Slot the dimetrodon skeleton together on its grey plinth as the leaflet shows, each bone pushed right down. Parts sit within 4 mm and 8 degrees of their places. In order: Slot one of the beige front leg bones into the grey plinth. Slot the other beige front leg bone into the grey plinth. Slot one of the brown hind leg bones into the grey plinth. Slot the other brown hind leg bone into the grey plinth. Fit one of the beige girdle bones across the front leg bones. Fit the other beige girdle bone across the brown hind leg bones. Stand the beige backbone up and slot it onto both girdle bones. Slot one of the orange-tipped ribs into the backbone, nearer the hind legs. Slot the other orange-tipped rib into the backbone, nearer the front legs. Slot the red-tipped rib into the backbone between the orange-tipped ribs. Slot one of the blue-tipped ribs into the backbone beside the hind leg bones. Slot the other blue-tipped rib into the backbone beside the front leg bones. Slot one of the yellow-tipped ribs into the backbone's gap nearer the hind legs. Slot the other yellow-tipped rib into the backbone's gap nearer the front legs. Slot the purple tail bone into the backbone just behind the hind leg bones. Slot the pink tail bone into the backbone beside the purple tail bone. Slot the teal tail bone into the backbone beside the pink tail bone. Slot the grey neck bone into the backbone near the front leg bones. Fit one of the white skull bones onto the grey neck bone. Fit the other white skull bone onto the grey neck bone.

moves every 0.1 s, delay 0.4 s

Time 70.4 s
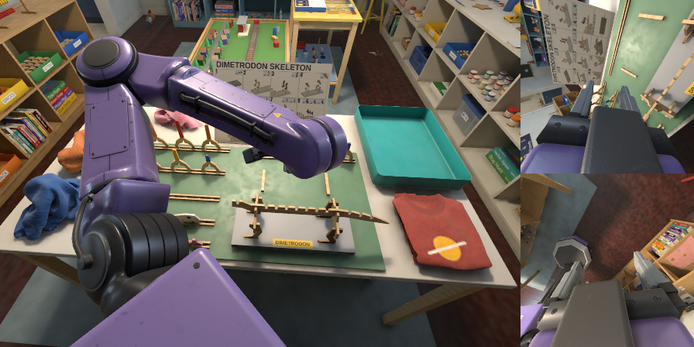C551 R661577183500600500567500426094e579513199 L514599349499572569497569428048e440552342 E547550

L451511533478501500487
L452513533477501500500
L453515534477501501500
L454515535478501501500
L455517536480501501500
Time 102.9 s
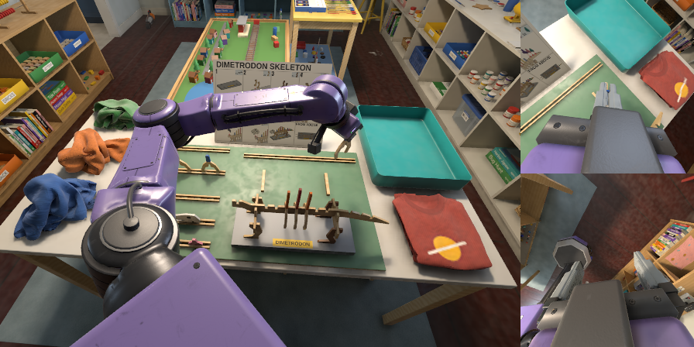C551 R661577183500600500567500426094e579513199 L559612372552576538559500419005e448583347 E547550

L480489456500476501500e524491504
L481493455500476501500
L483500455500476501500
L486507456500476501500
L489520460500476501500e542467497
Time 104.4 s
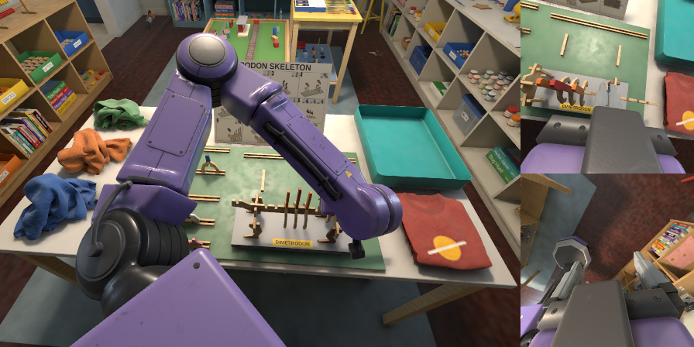C551 R661577183500600500567500426094e579513200 L542624330504576565600500493005e477551343 E547550

hold
L500502500
L499506500500501499500
L499510500e502499499
L499513500e505495497
L500513500e509491494
L501513500e510491494
L501511500e509492494
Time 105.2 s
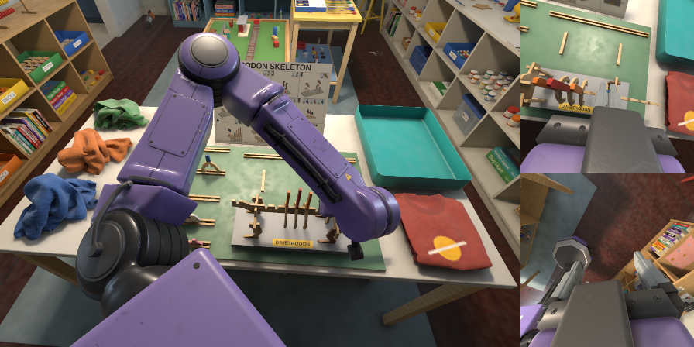C551 R661577183500600500567500426094e579513199 L542625330505576564600500492005e478551343 E547550

L500509500e507494495
L499506500e504496497
hold
hold
hold
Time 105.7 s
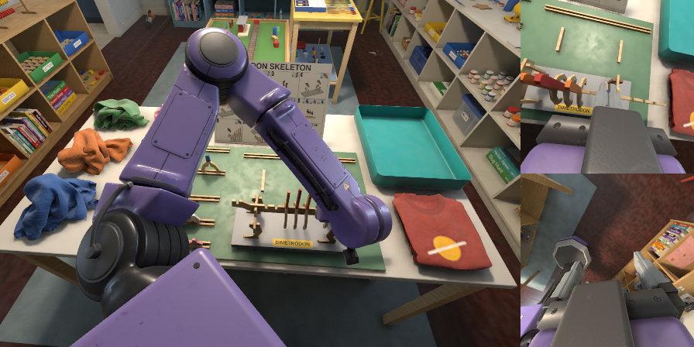C551 R661577183500600500567500426094e579513200 L542631330506576565600499492005e481548341 E547550

hold
L500502500499500500510
L500502500499500500508
hold
hold
L500497500
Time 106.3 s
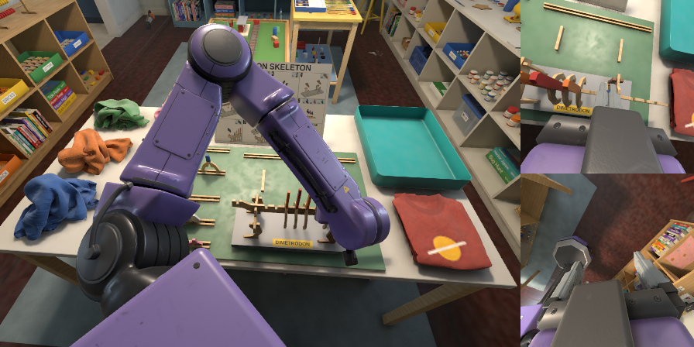C551 R661577183500600500567500426094e579513200 L542632330506576565600499492005e482547340 E547550

L500490500
L499476501500502501500
L496461503499504502500e474485500
L491452507497509504500e456488504
L484451513495514506500e441497508
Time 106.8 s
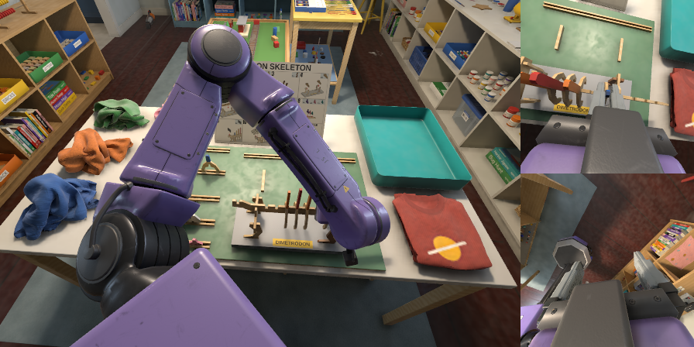C551 R661577183500600500567500426094e579513200 L542632330506577564600499492013e482547340 E547550

L476458519494517507500e430508509
L469466524494519508500e425520507
L464475526494519508500e423530503
L461482528494520508500e425539497
L458489528493520508500
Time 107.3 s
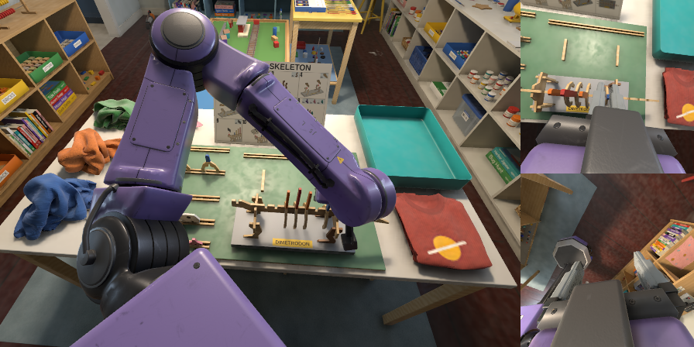C551 R661577183500600500567500426094e579513200 L539617332509579561598503482013e468542341 E547550

L457494529493520508500
L456499529494520508500
L455503529494520509500
L455506529494520509500
L455509529494519509500
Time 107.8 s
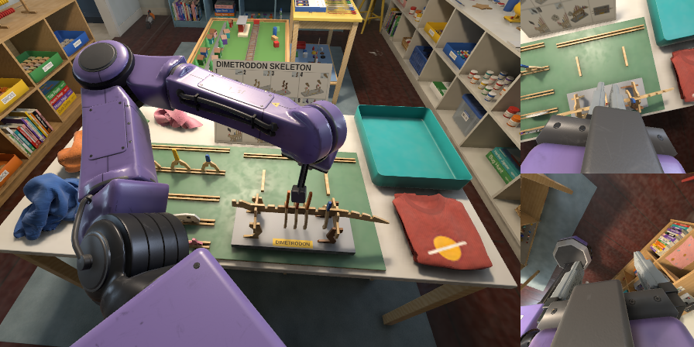C551 R661577183500600500567500426094e579513199 L526606342515585550589510456013e435556342 E547550

L455512528494519509500
L455514527493520509500
L455517527493520509522
L455519527493520508500
L456522526494520508500
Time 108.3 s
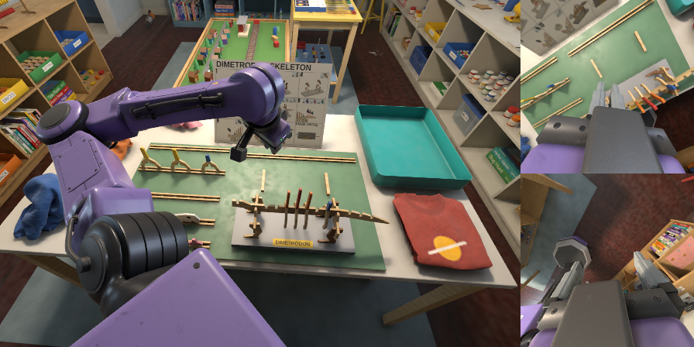C551 R661577183500600500567500426094e579513199 L505606356518592535568514428013e414576332 E547550

L457524525494520509500
L458526524494520509500
L459528523493519509500
L460531522493519508500
L461533521493519509500
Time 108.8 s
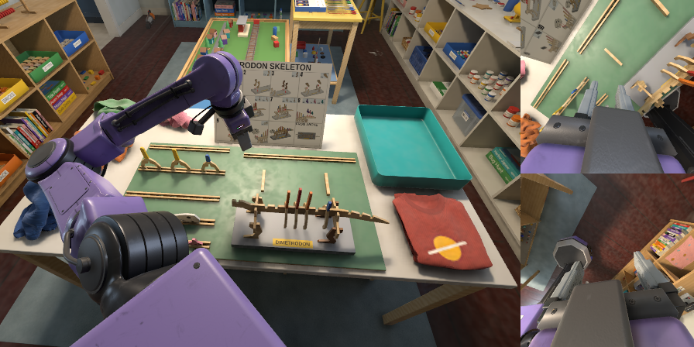C551 R661577183500600500567500426094e579513199 L486613368516597520542512410035e406589322 E547550

L463537520494519508500
L465542519495518507500
L470545517496514506500
L478545513498508504500e502511497
L486539508e502513496
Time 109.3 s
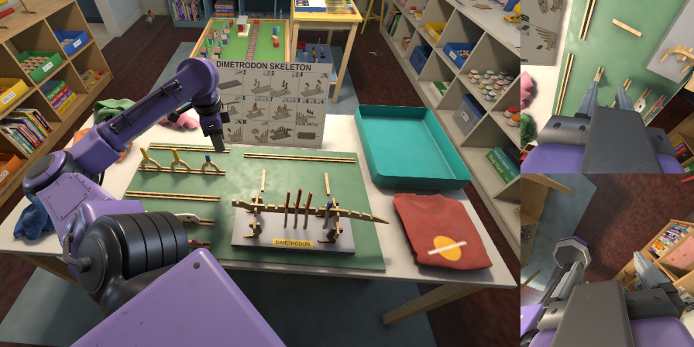C551 R661577183500600500567500426094e579513199 L468626378507600507512506401035e405593319 E547550

L493529503
L498518501
hold
hold
L500500500500500500500
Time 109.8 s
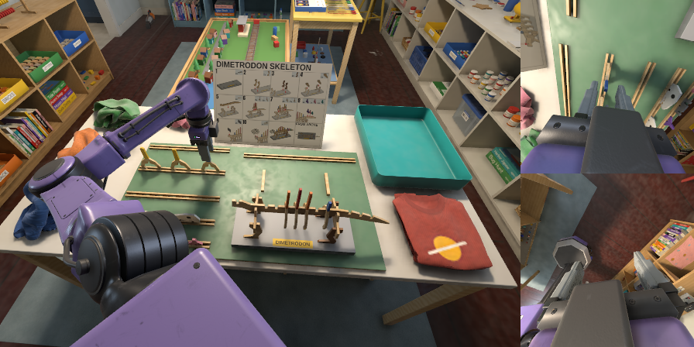C551 R661577183500600500567500426094e579513199 L456645385500600500493500400035e405596318 E547550

L500500500
hold
L500500500500500500465
hold
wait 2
L500496500
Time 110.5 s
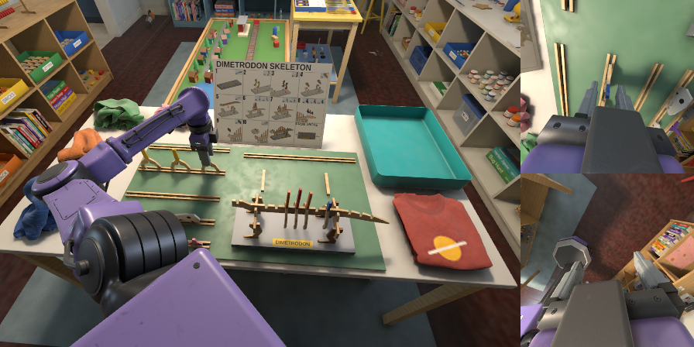C551 R661577183500600500567500426094e579513199 L456649385500600500493500400035e406598318 E547550

L500488500
L503475498500498500500
L507461495500493500500
L513454491500487500500
L517454488500481500500
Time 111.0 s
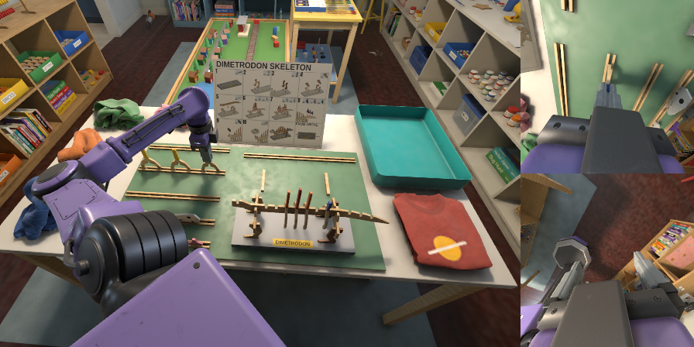C551 R661577183500600500567500426094e579513199 L456649385500600500493500400005e406597318 E547550

L521459484500478500500
L523463482499477500500
L525466480499477500500
L527467479499476500500
L528469476499476500500
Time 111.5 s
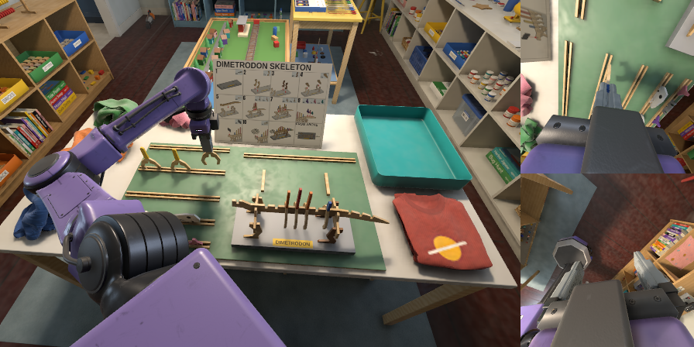C551 R661577183500600500567500426094e579513199 L459633383500600501506501400005e405592320 E547550

L529471475499476500500
L529474473499476500500
L530476472500476500500
L530478470500477500500
L530481468500477500500
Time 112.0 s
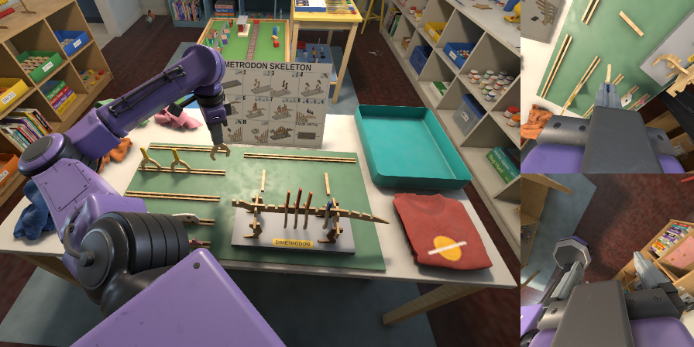C551 R661577183500600500567500426094e579513199 L470618374500600501540501409005e406584323 E547550

L530483467499476500500
L529486465499476499500
L529490464499476499500
L528495462500477499500
L526501461500477500500
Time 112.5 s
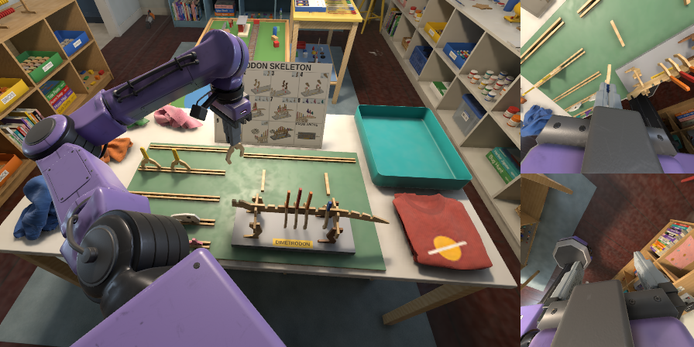C551 R661577183500600500567500426094e579513199 L483608361500600501570501429005e410578328 E547550

L524508461500477500500
L521518464499476500500
L517529468499477499500
L512538475499480499500
L507543482500485499500
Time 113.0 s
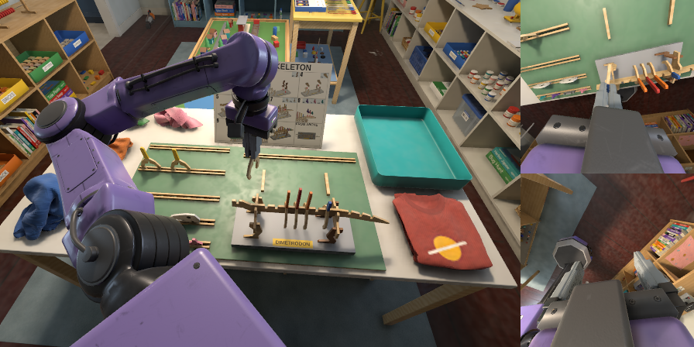C551 R661577183500600500567500426094e579513199 L495604345500600501591501458005e416572333 E547550

L503541490500491499500
L501532495
L500520499
hold
hold
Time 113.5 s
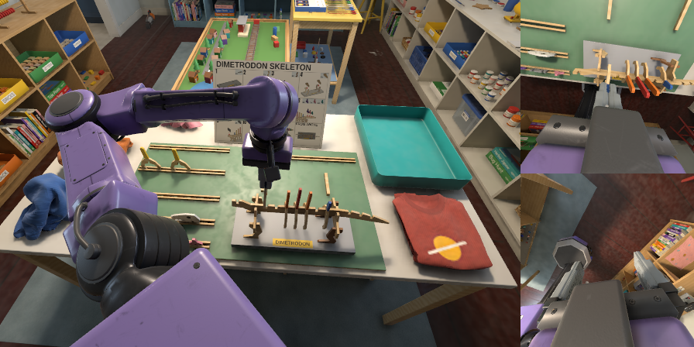C551 R661577183500600500567500426094e579513199 L502616332499600500599501489005e419571336 E547550

L500501500
hold
hold
L500502500500501500500
L500505500
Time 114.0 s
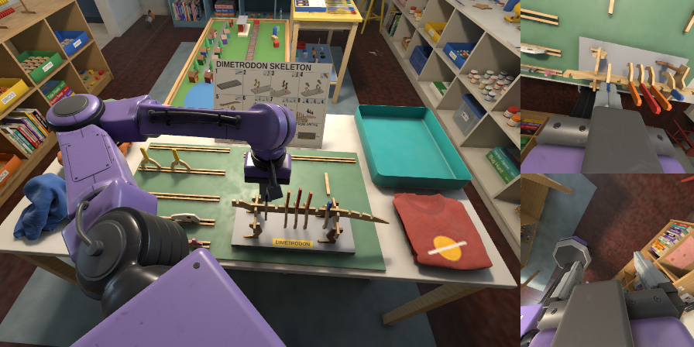C551 R661577183500600500567500426094e579513199 L503625331500600500600500492005e419573336 E547550

L500510500500501500500
L500513500500501500500
L500515500
L500514500
L500512500
L499509500
